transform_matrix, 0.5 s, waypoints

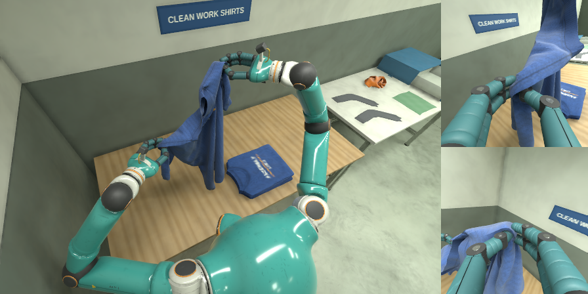R 457 -94 770, 79 61 -11, 61 -74 28, 0, tips 0 -9 146, 12 3 147, -12 4 148. L 422 162 551, 71 -68 -20, -70 -67 -24, 0, tips 0 6 147, 12 -5 147, -12 -4 148. Base. Camera -76 219 1099, 56 -33 -76, -47 -88 4
right matrix: -0.089 0.613 0.785 0.457 0.292 -0.738 0.609 -0.094 0.952 0.283 -0.113 0.770; gripper: 0.000; thumb: 0.000 -0.009 0.146; index: 0.012 0.003 0.147; middle: -0.012 0.004 0.148
left matrix: -0.029 -0.705 0.709 0.422 -0.306 -0.669 -0.678 0.162 0.952 -0.237 -0.196 0.551; gripper: 0.000; thumb: 0.000 0.006 0.147; index: 0.012 -0.005 0.147; middle: -0.012 -0.004 0.148
base: 0.000 0.000 0.000

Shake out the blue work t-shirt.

right matrix: -0.082 0.585 0.807 0.463 0.452 -0.700 0.553 -0.097 0.888 0.410 -0.207 0.741; thumb: 0.000 0.021 0.128; index: 0.012 -0.020 0.134; middle: -0.012 -0.020 0.134
left matrix: 0.012 -0.561 0.828 0.417 -0.465 -0.736 -0.492 0.217 0.885 -0.379 -0.270 0.626; gripper: 0.001; thumb: 0.000 -0.025 0.126; index: 0.012 0.018 0.134; middle: -0.012 0.020 0.133
base: -0.001 0.000 0.000
